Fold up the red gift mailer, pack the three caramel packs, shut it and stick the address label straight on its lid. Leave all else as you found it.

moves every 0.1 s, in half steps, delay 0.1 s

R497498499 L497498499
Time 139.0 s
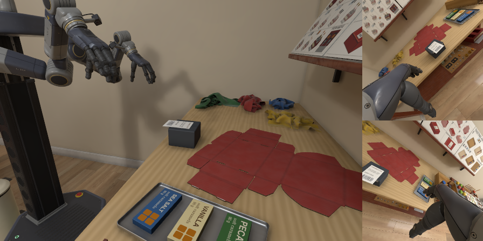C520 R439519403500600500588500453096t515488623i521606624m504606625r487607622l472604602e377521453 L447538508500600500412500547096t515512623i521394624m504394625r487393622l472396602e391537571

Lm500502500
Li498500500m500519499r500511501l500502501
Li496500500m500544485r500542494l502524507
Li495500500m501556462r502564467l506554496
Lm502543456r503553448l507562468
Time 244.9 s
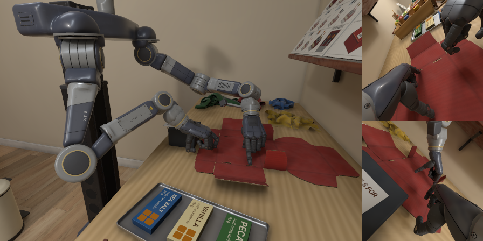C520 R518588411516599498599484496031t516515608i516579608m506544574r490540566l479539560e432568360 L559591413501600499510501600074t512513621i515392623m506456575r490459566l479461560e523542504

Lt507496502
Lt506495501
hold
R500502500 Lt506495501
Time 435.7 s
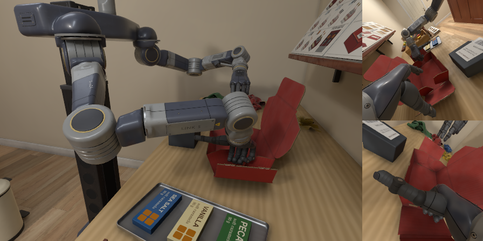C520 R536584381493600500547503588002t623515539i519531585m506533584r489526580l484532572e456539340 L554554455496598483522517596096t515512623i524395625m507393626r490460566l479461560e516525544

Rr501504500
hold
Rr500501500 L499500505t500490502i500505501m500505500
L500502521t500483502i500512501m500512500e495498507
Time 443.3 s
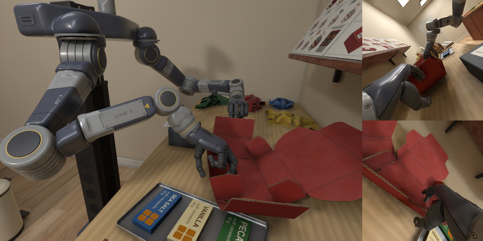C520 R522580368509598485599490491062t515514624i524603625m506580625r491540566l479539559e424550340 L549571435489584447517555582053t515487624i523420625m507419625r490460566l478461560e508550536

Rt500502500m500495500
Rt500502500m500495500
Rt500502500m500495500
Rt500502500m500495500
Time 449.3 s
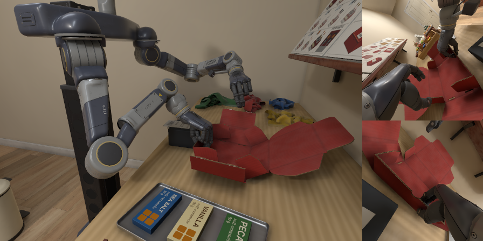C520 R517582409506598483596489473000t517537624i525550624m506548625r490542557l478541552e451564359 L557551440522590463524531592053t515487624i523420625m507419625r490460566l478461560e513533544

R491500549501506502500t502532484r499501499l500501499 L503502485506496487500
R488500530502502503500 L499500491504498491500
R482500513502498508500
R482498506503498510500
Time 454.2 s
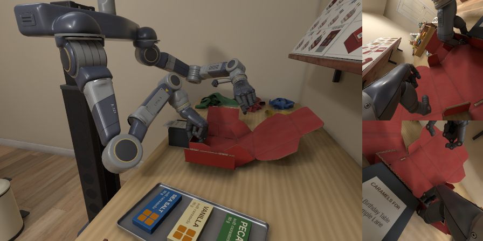C520 R512583419489599487599509485000t517537624i526550624m506548625r490543556l478542551e459565367 L561561434528590466529526592031t516485607i516422607m506456574r490460566l479461560e516535539

R498504501 L523546503500492500500e496516493
R498504501t501533483i493485492m498486491 L528542496
L522536494
L511528496
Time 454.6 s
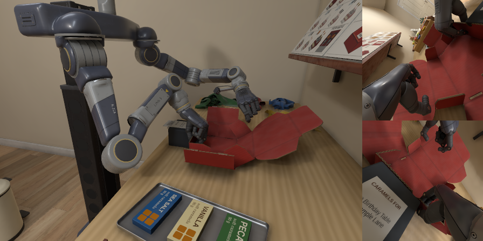C520 R512584419489599487598509485000t517537624i526550624m506548625r490543556l478542551e458566367 L567570435530590468524526594031t516485607i516422607m506456574r490460566l479461560e515538537

R497500499 L494516501499502498500
L478506506500504496500
L468498509499504494500
L464494509499506494500e484504521
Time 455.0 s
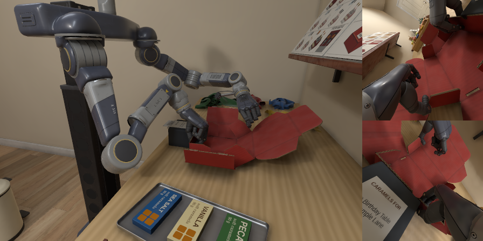C520 R512584419489599487599509485000t517537624i526550624m506548625r490543556l478542551e458566367 L566575435530589467526526593031t516485607i516422607m506456574r490460566l479461560e514542537

L459494510500508496500e483502522
L458494511497508495500e480508521
L458498511496510493500t502500500
L459502512496510493500t503500500
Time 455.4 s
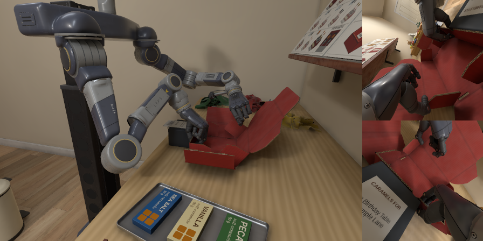C520 R512584419489599487598509485000t517537624i526550624m506548625r490543556l478542551e458566367 L558573438533587464532525591030t514484607i516422607m506456574r490460566l479461560e509543542

Ri493484491 L459508510497510495500
L459514505497508495500
L462522502499508494500t503501500
L469528499497506495500
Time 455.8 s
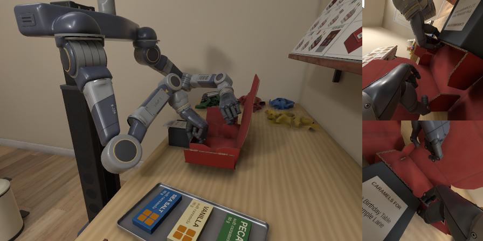C520 R511584419489599487599509485000t516537623i524550624m506548625r490543556l478542551e458566367 L550574439535585459540526588030t515484607i516422607m506456574r490460566l479461560e503547545

Ri496484492m498485490 L486522499t504502501
L494518497t507502501
Lt510502501
Lt511502501
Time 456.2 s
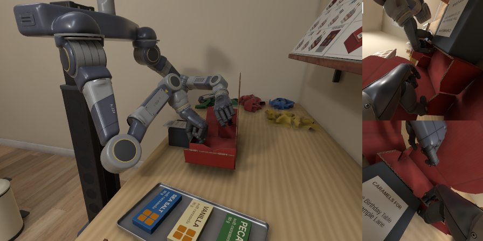C520 R511584419490599487599509485000t516538623i522551624m506548625r490543556l478542551e458566367 L546576440537583458543525587030t510484607i516422607m506456574r490460566l479461560e500549546

Rt501525489i498488495m498488493 Lt512502501
R499496498t500509497i500496498m500496498 Lt513502501
R499494498t500499500i500501500m500501500
R499490498t500498500i500502500m499502500 Lt514503500
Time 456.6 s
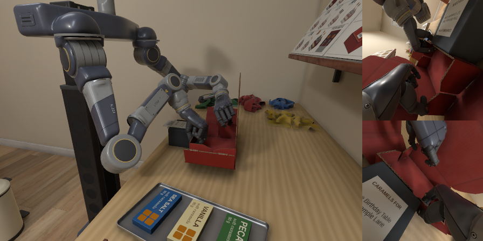C520 R511584419489599487599509485000t516537624i521551624m508549625r490543556l478542551e458566367 L546576440537583459543524587030t511484607i516422607m506456574r490460566l479461560e500549546

R500484500t499497500i500503500m499503500
R500472500t499497500i500504500m500504500 Lt515503500
R500460500t499488500i501513501m500517500r500498503l501498502e532480500
R500452500t499488500i501514501m500517500r500499503l500499503e541474499 Lt515502500
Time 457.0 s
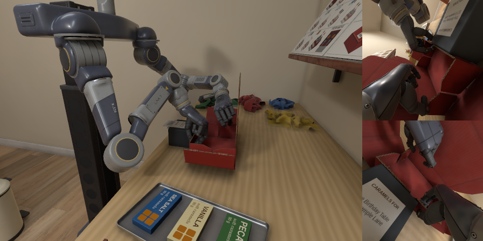C520 R511580419490599488599509485005t516534624i522554624m506552625r490543556l478542551e461565368 L546576439537583459544524587030t513484607i516422607m506456574r490460566l479461560e501549546

R500446500t500492501i501512501r500498507l500499504e554452485 Lt515502500
R502452492501486497500t500498500i501506500r500500504l500499503e543422443
R504472472500454493500r500500504l501497504e482438409
R507490457501432490500t500501500m500501500r500500502l501498503e417478409 Lt515502499
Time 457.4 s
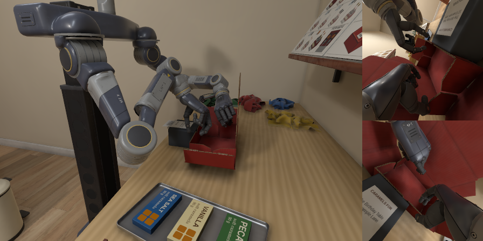C520 R512569419491599487599507490031t515523624i523569625m507569625r490541562l478540555e470553362 L547576439537583459544524587030t514484607i516422607m506456574r490460566l479461560e501548546

R513496455501424490500r500500502l501499503e393502431
R520500458499422491500r500500502
R527504459499422494500r500500502 Lt515503499
R532506460499422494500r500499501l500501501
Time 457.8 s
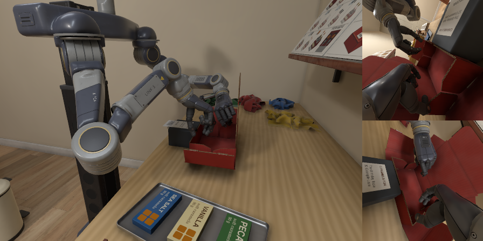C520 R515568409505599486590501544031t515524624i523569625m507570625r490541565l479538559e452550345 L546575439537583459544523587030t515484607i516422607m506456574r490460566l479461560e501548546

R535508461499422494500r500499501
R537510460499422494500
R537510460498422497500
R529506470498436497500
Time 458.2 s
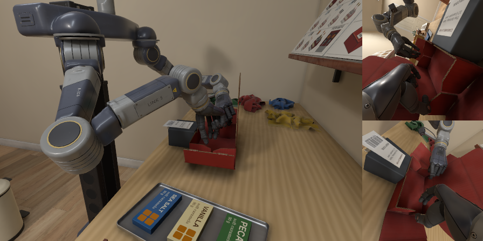C520 R523570401517598490549500587030t515524624i523569625m507570625r490540566l478539560e446544339 L546575439537583459544523587030t516484607i516422607m506456574r490460566l479461560e501548546

R514502487501468497500 Lt513503499
hold
hold
Lt512504500
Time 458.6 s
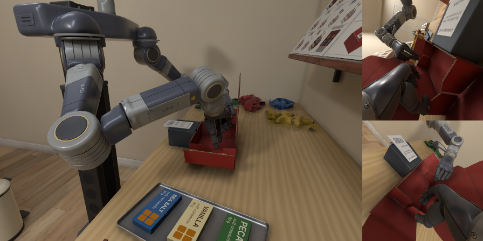C520 R527571397520598496522500598030t515524624i523569625m507570625r490540566l478539560e450542339 L546575439537583459544523587030t516484607i516422607m506456574r490460566l479461560e501548546

hold
Lt511504500
R501500502
hold
R501500502 Lt510502499
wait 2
R502524503499504498500t500505500i500496500m500495500
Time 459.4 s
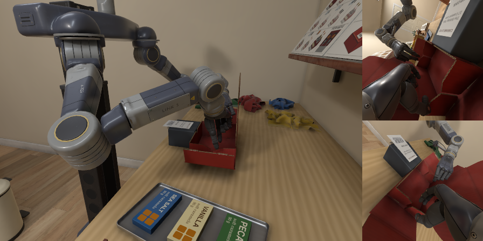C520 R527571397520598495522500597030t515524624i523569625m507570625r490540566l478539560e450542339 L546575439537583459544523587031t515485607i516422607m506456574r490460566l479461560e501548546

R506546506499510498500 Lt510503500
R506552503t500505500i500496500m500495500
R506548499t500505500i500496500m500495500
R504540500t500504500i500496500m500495500e496510505
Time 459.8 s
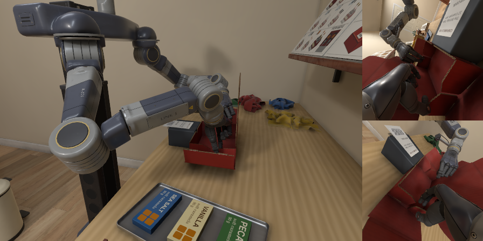C520 R528579397520598494527500596022t515528624i523565625m507565625r490540566l478539560e448546341 L546576439537583459544523587031t515485607i516422607m506456574r490460566l479461560e501548546

R503530501t500504500i500496500m500495500e498506504
R502516499t500504500i500495500m500495500 Lt510502500
R500508500t500504500i500495500m500495500
Rt500504500i500495500m500494500
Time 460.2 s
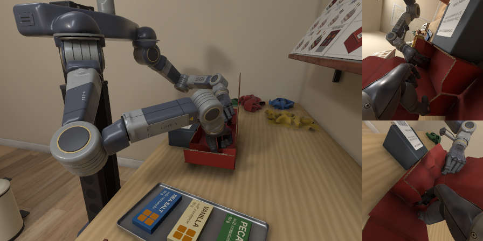C520 R529585397521598494527500596012t515533624i523561625m507559626r490540565l478539560e447548342 L546576439537583459544523587031t514485607i516422607m506456574r490460566l479461560e501548546

Rt500505500i500495500m500494500
Rt499500500i500495500m500494500
Ri500495500
R499510498t500508498i500497499m499497498r500500501 L498516501
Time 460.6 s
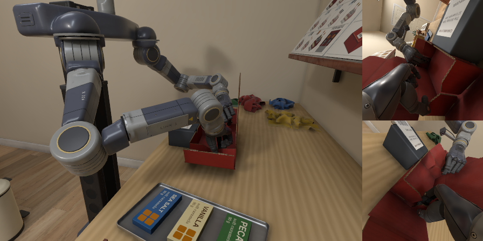C520 R529585397521598494527500596002t515536625i523555626m507552626r490540565l478539560e447549342 L546576439537583459544523587031t514485607i516422607m506456574r490460566l479461560e501548546

R499514498t502522491i498492496m499491494r500500499l501500498 L498510501t510502500
R499516498t504534484i497488493m498486491r500501497 L497506499
R499518498t505537481i497487493m498485491l501500497 L497502499
Rr500501498 Le498500501
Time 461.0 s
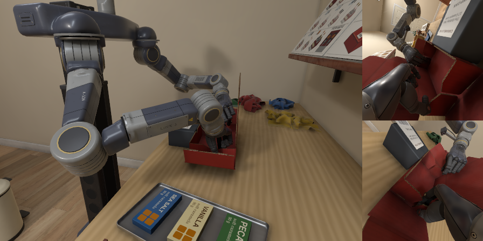C520 R530586397522597494526500596000t515538624i523550624m507550624r490542562l479539558e447549343 L546575439537583459544524587031t516485607i516422607m506456574r490460566l479461560e501548546

Rr500501498l501500498
Rr500501498l500500498 L500506500t504501499
Rr500501497l500500498
L500504500t502500500
